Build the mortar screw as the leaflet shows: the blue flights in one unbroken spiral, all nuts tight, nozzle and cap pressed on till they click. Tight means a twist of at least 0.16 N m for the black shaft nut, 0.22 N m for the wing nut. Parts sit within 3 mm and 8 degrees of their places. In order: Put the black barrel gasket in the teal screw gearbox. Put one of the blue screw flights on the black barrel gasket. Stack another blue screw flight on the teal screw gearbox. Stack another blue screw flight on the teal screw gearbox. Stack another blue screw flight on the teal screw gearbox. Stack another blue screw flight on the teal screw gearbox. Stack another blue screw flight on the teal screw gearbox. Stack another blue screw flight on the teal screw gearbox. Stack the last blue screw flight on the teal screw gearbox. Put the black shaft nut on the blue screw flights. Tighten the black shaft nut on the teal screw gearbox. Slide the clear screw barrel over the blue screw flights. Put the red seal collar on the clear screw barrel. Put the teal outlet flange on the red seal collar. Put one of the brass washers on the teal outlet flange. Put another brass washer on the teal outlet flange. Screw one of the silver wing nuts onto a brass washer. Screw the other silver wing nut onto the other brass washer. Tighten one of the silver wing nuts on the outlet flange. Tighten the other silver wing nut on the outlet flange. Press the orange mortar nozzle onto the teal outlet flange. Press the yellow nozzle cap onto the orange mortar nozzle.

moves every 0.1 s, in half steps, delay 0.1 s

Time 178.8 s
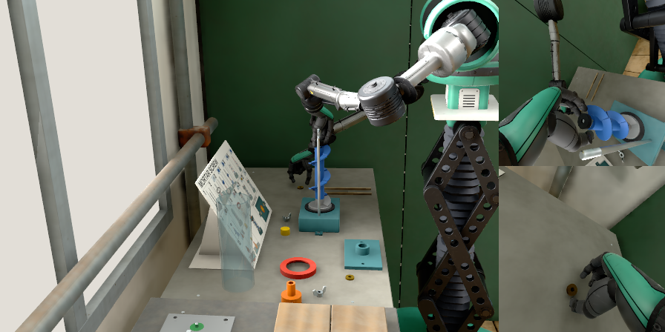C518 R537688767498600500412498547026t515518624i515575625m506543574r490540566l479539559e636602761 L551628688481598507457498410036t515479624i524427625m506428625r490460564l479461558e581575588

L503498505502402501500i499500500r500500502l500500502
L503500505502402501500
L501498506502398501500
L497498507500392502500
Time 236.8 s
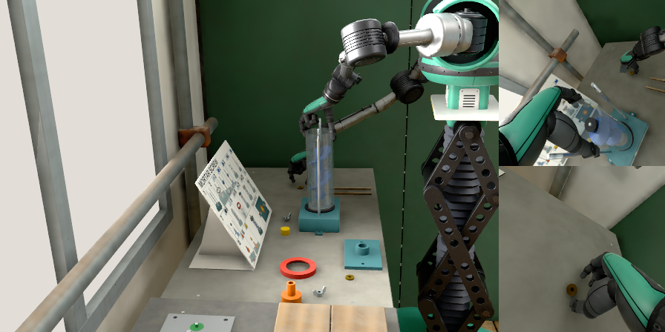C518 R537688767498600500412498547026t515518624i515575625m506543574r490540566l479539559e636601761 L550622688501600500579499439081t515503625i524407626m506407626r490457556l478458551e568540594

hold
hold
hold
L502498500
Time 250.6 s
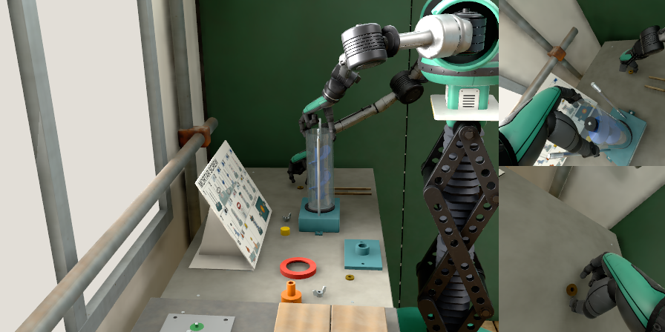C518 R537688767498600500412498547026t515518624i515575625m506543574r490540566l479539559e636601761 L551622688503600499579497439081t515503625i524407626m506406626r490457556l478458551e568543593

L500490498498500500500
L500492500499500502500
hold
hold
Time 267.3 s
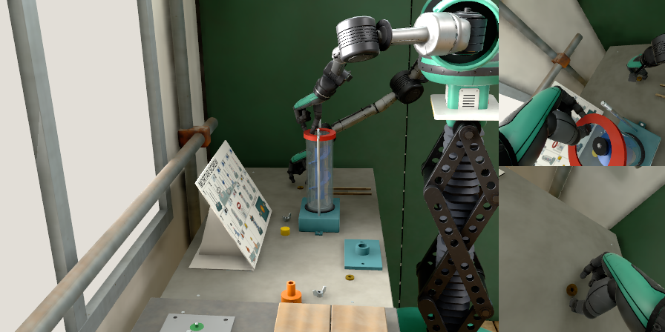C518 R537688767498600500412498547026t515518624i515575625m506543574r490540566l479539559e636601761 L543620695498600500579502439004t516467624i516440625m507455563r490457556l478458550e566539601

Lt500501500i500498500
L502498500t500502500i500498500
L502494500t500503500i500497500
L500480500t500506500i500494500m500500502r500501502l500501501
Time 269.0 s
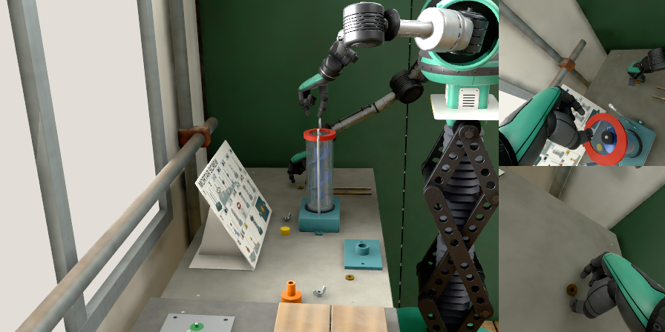C518 R537688767498600500412498547026t515518624i515575625m506543574r490540566l479539559e636601761 L547605692498600499579501439016t515475625i515431626m506457575r490460566l479461559e568530595

Lt500531498i507473499m497449545
Lt501524496i506479496m499449527
Li505489497m503461508
Lm503481500
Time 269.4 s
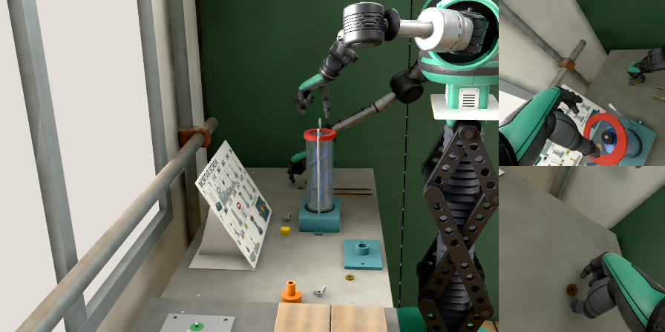C518 R537688767498600500412498547026t515518624i515575625m506543574r490540566l479539559e636601761 L547605692498600499579501439086t515507625i521399626m503413625r490460566l479461559e568530595

hold
hold
Lm500499500
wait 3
L486502491501494498500t499490502i500505501m500504500
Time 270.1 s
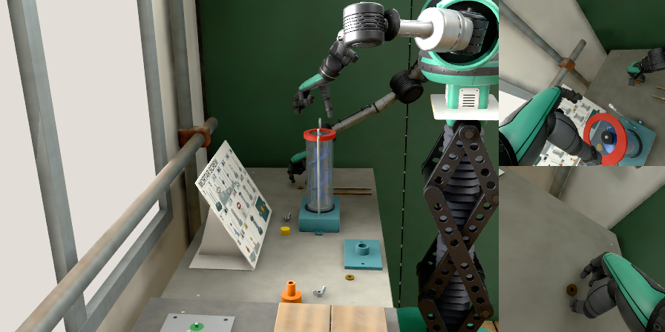C518 R537688767498600500412498547026t515518624i515575625m506543574r490540566l479539559e636601761 L547605692498600499579501439096t516513623i523395625m506394625r490460566l479461559e568530595

L472502476503486495500t499484502i500511501m500510500
L481496443500482498500t499484501i500511500m500512500
L502490411497484503500t500489500m500512500e537494430
L526496389493488506500t500490500i500507499m500512500e552496416
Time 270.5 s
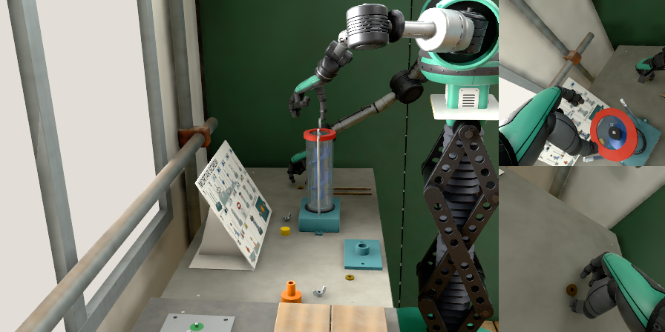C518 R537688767498600500412499547026t515518624i515575625m506543574r490540566l479539559e636601761 L543605684500600499585500447076t515497625i523407626m506404625r490460566l479461559e570531591

L542510381491490506500t500494500i500511500m500512500
L551534385491492506500t500495500i500502500m500501500
L551554394493494504500t500491499i500502500m500501500r500500499l500499499
L550578406494494501500t500498500i500503500m500503500r500500501l500499500
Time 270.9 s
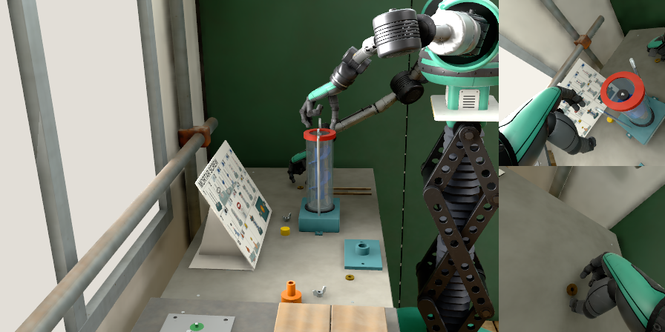C518 R537688767498600500412498547026t515518624i515575625m506543574r490540566l479539559e636602761 L552611658495600494588502453059t515488624i523413625m506413625r490460565l479461559e586536568

L549592419498494500500i500503500m500504500r499500500e577560441
L547602430500494498500m500502500r500500501l500500501e568556456
L544608434501494498500i500502500m500502500e558544468
L540612442501496498500e541536482
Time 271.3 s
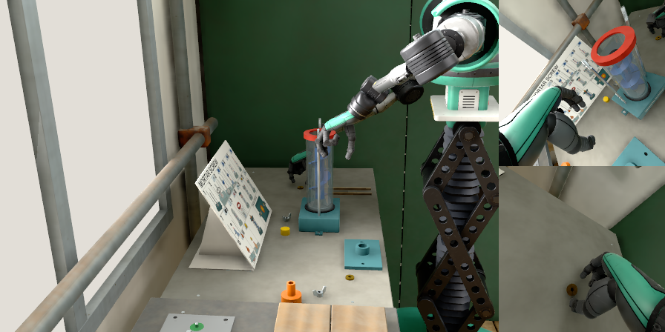C518 R537688767498600500412499547026t515518624i515575625m506543574r490540566l479539559e636602761 L561628644496600493590501456055t515487625i523417625m506417625r490460566l479461559e597545559

L539618446503496497500
L536620453505496497500
L535620457505496497500
L534618459505496497500
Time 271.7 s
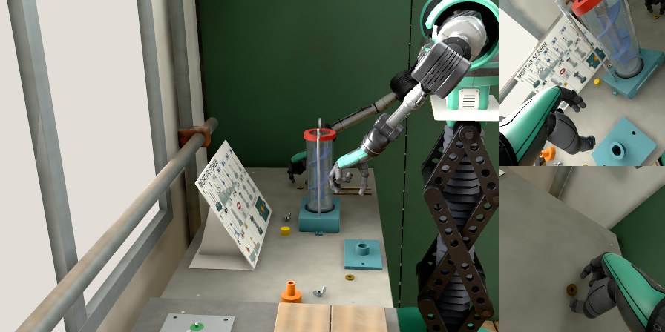C518 R537688767498600500412498547026t515518624i515575625m506543574r490540566l479539559e636601761 L568652633498600496591500459054t515487625i523419625m506419625r490460566l479461560e603552557

L533616464505496497500
L526602471
L520586479503498497500
L511562487
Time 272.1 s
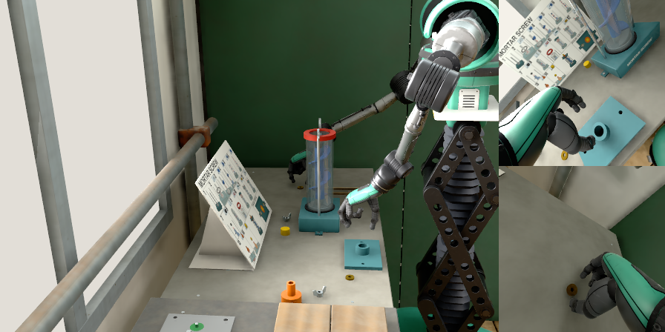C518 R537688767498600500412498547026t515518624i515575625m506543574r490540566l479539559e636601761 L575675626500600499592499461054t515487625i523419625m506419625r490460566l479461560e600561561

L504544493
L501522498
hold
hold
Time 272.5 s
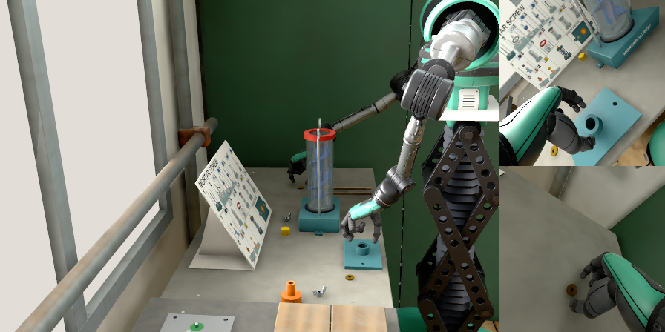C518 R537688767498600500412498547026t515518624i515575625m506543574r490540566l479539559e636601761 L576683624501600499592499461054t515487625i523419625m506419625r490460566l479461560e599566564

L500506502
L500516502
L500530500
L500536500
L500534500
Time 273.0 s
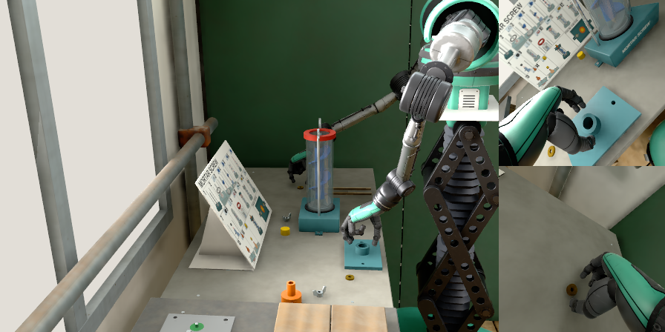C518 R537688767498600500412498547026t515518624i515575625m506543574r490540566l479539559e636601761 L576686624501600499592499461054t515487625i523419625m506419625r490460566l479461560e598569565

L500524500
hold
hold
L500500500
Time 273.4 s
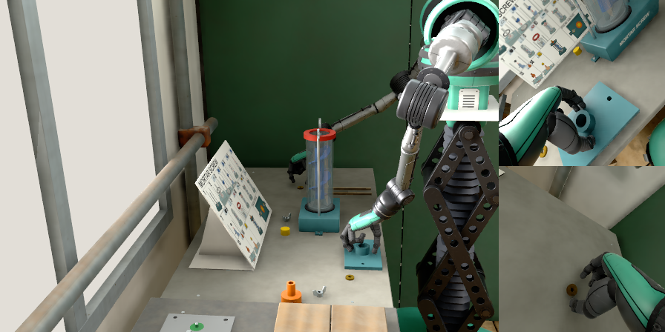C518 R537688767498600500412498547026t515518624i515575625m506543574r490540566l479539559e636601761 L576691624501600499592499461054t515487625i523419625m506419625r490460566l479461560e597572568

Lt500496500i500505500m500505500
hold
Lt500496500i500505500m500505500
Lt500496500i500505500m500505500
Lt500496500i500505500m500505500
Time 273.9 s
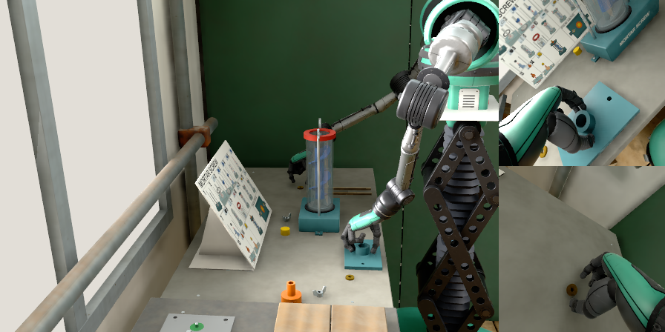C518 R537688767498600500412498547026t515518624i515575625m506543574r490540566l479539559e636601761 L576691624501600499592499461045t515484625i523424625m506424625r490460566l479461560e597573568

Lt500495500i500505500m500505500
Lt500495500i500505500m500505500
Lt500495500i500505500m500505500
Lt500495500i500503500m500500499
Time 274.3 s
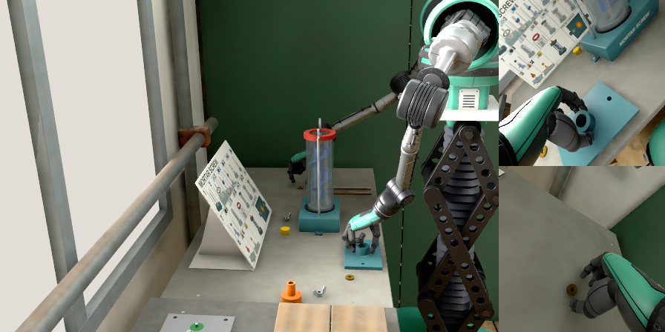C518 R537688767498600500412498547026t515518624i515575625m506543574r490540566l479539559e636601761 L576691624501600499592499461036t515480625i523430626m506429626r490460566l479461560e597572568

Lt501492498i500503499m500503498r500500499l500500499
Lt501484496i499507498m500507497r500500497l500500497
Lt502478494i499511497m500511497l501500497
Lr500500497
Lt502479495i499512497m500511497r500500497l501499498
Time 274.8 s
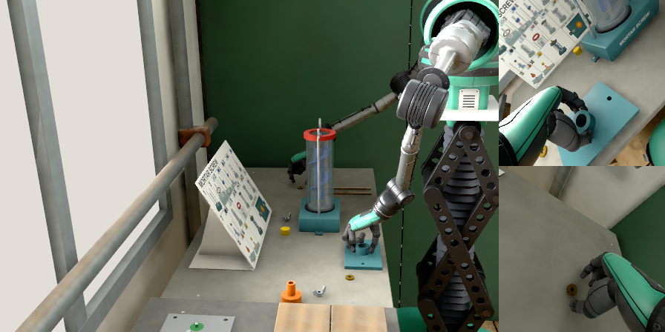C518 R537688767498600500412498547026t515518624i515575625m506543574r490540566l479539559e636601761 L576692624501600499592499461032t515478624i524431625m506430625r490460564l479461557e597573568

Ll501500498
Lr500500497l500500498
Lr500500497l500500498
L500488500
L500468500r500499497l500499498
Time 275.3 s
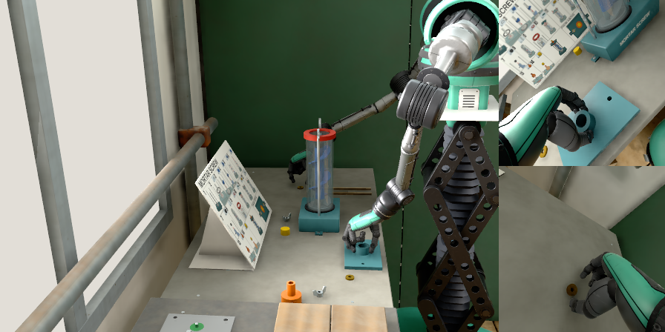C518 R537688767498600500412498547026t515518624i515575625m506543574r490540566l479539559e636601761 L576692624501600499592499461032t515478624i524431625m506431625r490460560l479460554e597573568

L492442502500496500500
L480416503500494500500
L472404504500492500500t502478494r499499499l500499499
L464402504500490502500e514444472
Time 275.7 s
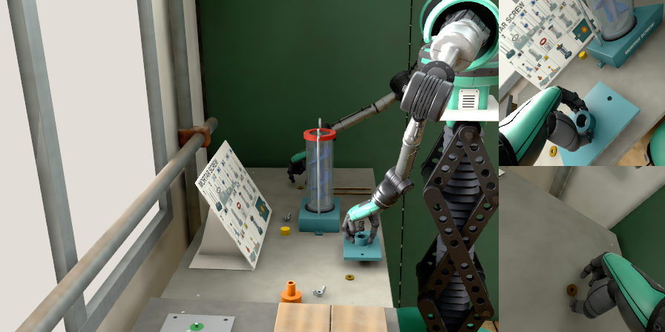C518 R537688767498600500412498547026t515518624i515575625m506543574r490540566l479539559e636601761 L573679624501600499593499464032t515478624i524431625m506431625r491459557l479459552e600563561

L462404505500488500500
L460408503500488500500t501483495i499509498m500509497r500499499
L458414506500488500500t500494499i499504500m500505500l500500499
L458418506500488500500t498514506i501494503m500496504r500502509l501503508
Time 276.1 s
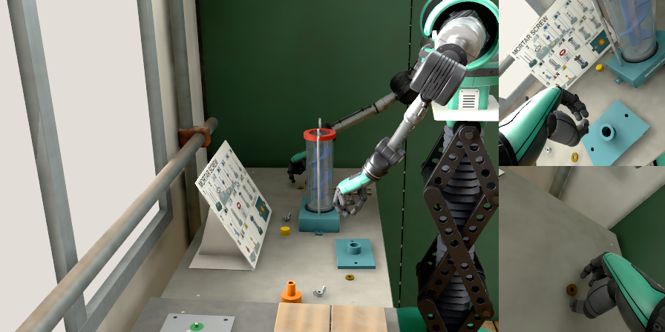C518 R537688767498600500412498547026t515518624i515575625m506543574r490540566l479539559e636601761 L566662626500600499596499471000t517457619i523442622m506441622r490458557l478458552e603555558

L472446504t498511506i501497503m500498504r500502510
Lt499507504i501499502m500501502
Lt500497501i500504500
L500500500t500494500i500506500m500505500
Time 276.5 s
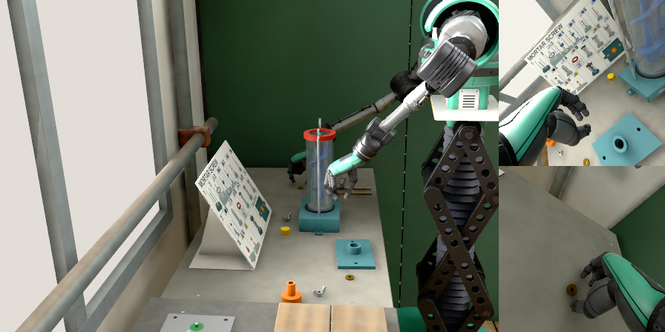C518 R537688767498600500412498547026t515518624i515575625m506543574r490540566l479539559e636601761 L561651627501600499597499476011t515466624i524440626m506440625r490460565l479462559e605551555

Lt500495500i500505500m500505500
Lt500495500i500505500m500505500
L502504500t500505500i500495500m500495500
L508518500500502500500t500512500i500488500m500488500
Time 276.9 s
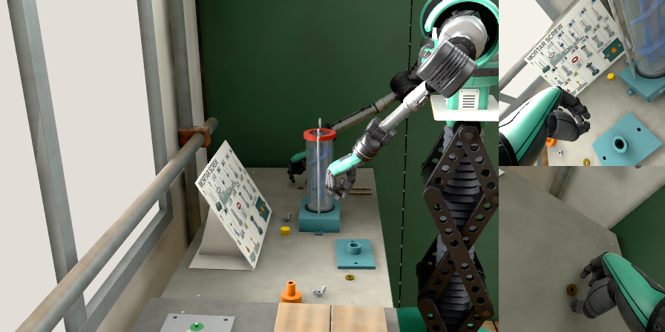C518 R537688767498600500412498547026t515518624i515575625m506543574r490540566l479539559e636601761 L561651627501600499597499476000t515460624i524446626m506447625r490460566l479461560e605551555

L516538498500504500500t500517500i500485500m500482500
L522560497500506500500t500519500i500482500m500482500
L528576498500508500500t500518500i500483500m500483500
L532588497500510500500t500512500
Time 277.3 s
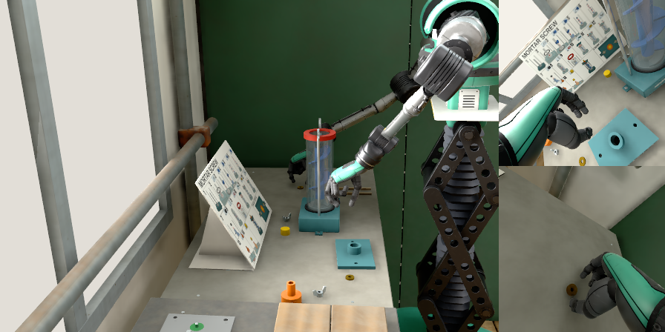C518 R537688767498600500412498547026t515518624i515575625m506543574r490540566l479539559e636601761 L564660626501600499596499473036t515479625i524428626m506427625r490460566l479461560e602556558

L532588497500508500500
L524580497500506500500e478544528
L514566499e479536525
L506548501
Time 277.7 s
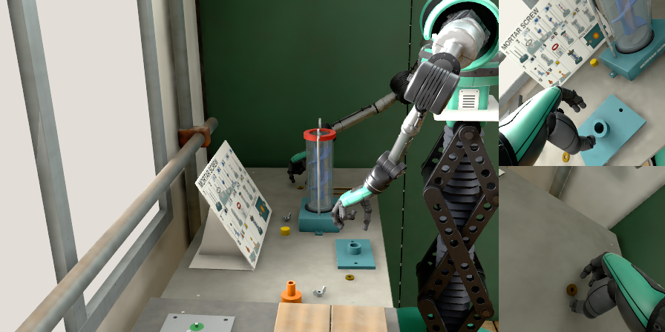C518 R537688767498600500412498547026t515518624i515575625m506543574r490540566l479539559e636601761 L569675625501600499595499468053t515488625i524419626m506419625r490460566l479461560e599563562

L502532501
L500514500500500500500
hold
hold
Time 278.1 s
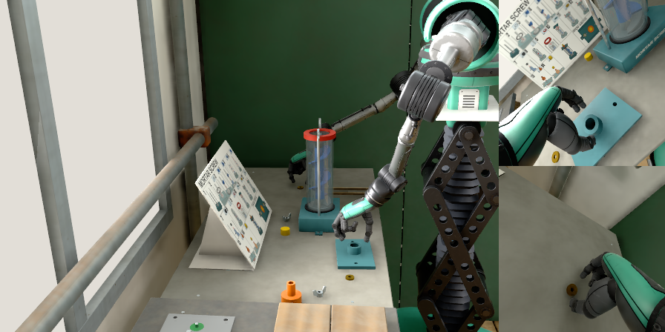C518 R537688767498600500412498547026t515518624i515575625m506543574r490540566l479539559e636602761 L570683625501600499594499467054t515488625i524419626m506419625r490460566l479461560e597568565

hold
L498508500
L499516502
L499530502
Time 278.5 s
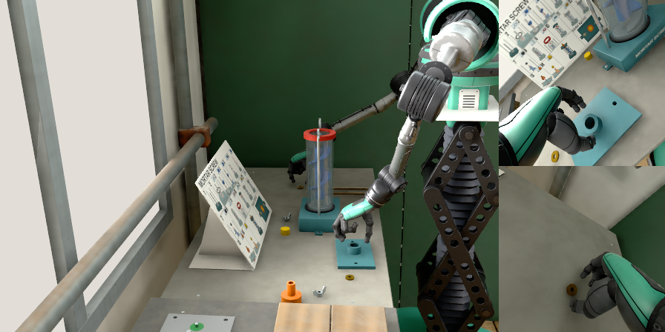C518 R537688767498600500412498547026t515518624i515575625m506543574r490540566l479539559e636602761 L570685625501600499594499467054t515488625i524419626m506419625r490460566l479461560e597569566

L500536500
L502534500
L500522500
L500512500
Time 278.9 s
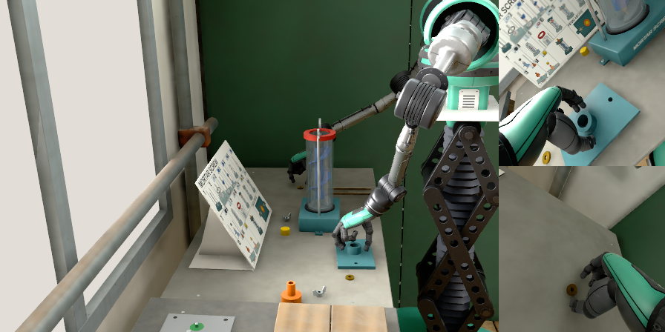C518 R537688767498600500412498547026t515518624i515575625m506543574r490540566l479539559e636602761 L570691625501600499594499467054t515488625i524419626m506419625r490460566l479461560e596572569

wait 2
Lt500495500i500503500m500503500
Lt500493500i500505500m500505500
hold
Lt500495500i500505500m500505500
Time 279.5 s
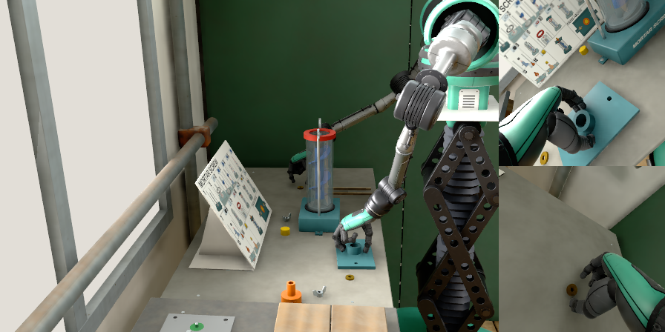C518 R537688767498600500412498547026t515518624i515575625m506543574r490540566l479539559e636602761 L570692625501600499594499467048t515485625i524421626m506421625r490460566l479461560e596573569

Lt500496500i500505500m500505500
Lt500495500i500506500m500505500
Li500506500m500505500
Lt500495500i500506500m500505500
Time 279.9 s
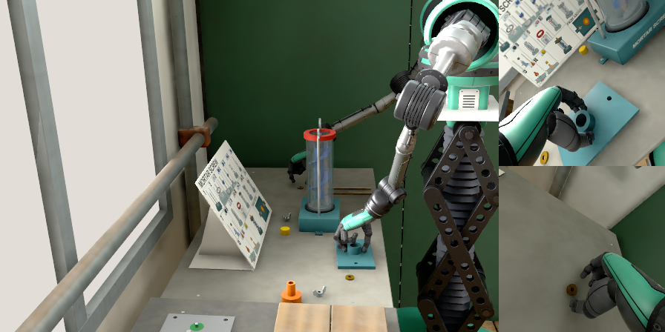C518 R537688767498600500412498547026t515518624i515575625m506543574r490540566l479539559e636602761 L570691625501600499594499467038t515480625i524428626m506427625r490460566l479461560e596573569

Lt500498500i500501500m500501500
Lt500490498i499504499m500503499r500500499l500499499
Lt501482495i499508497m500507497r500500497l500500497
Lt502477493i499511497m500510496l501500497
Lt502479494r500500497l501500497
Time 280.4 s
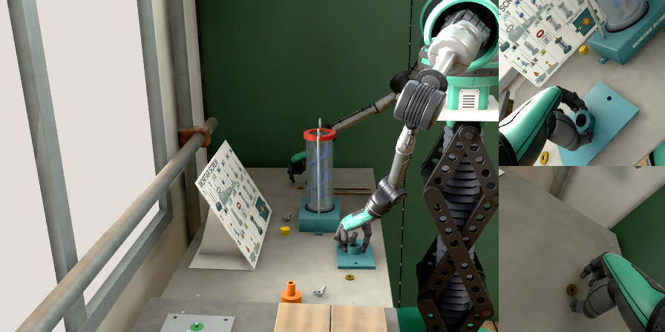C518 R537688767498600500412498547026t515518624i515575625m506543574r490540566l479539559e636602761 L570692625501600499594499467033t515477624i524430625m506429625r490460564l479461558e596573569

Lt502478494i498512497m500511496r500500497l501499497
hold
Lm499511497r500500497l500500498
Lr500499497l500500498
L500496500
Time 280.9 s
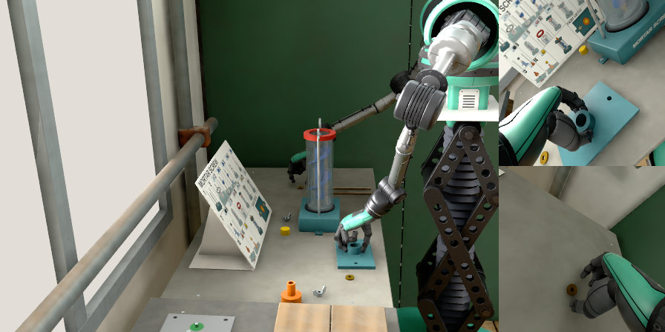C518 R537688767498600500412498547026t515518624i515575625m506543574r490540566l479539559e636602761 L570692625501600499594499467032t515477624i524431625m506430625r490460561l479460554e596573569

L500478500
L498456500r500499498l500499499e502470481
L498434500e506454472
L500422502
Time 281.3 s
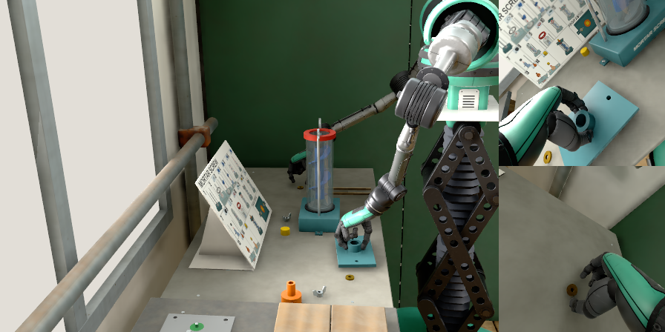C518 R537688767498600500412498547026t515518624i515575625m506543574r490540566l479539559e636602761 L570688625501600499594499467032t515477624i523431625m506430625r490459558l479460553e596571567

L502430501r499499499l500499499
L500450502
L500474500
hold
